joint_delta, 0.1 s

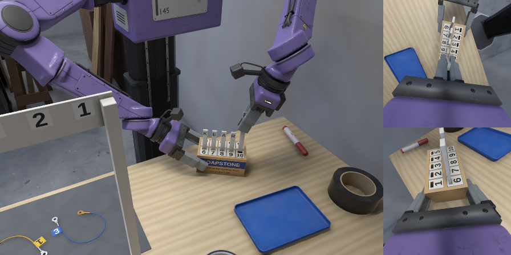R joints 85 56 42 115 -67 26 127, 455 -126 35, 56 66 -50, 77 -64 0, 82. L joints 105 0 52 63 -14 -75 112, 526 -57 155, -22 -26 -94, -77 64 0, 8. Torso joints 822. Camera 946 -494 588, -67 44 -60, 54 84 2

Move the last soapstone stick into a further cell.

R500500500500501500500494 L497500499497500500498492
